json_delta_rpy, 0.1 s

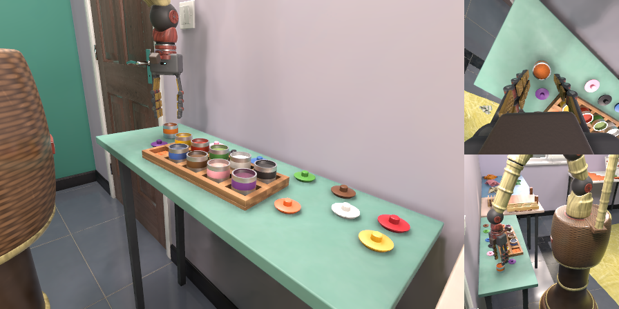R 540 180 90, 0 -1 -100, 72 -69 0, 58. Camera 184 -646 275, 56 75 -35, 81 -59 4

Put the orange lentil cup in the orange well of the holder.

{"arm": {"position": {"x": 0.2, "y": 0.6, "z": -0.6}}}
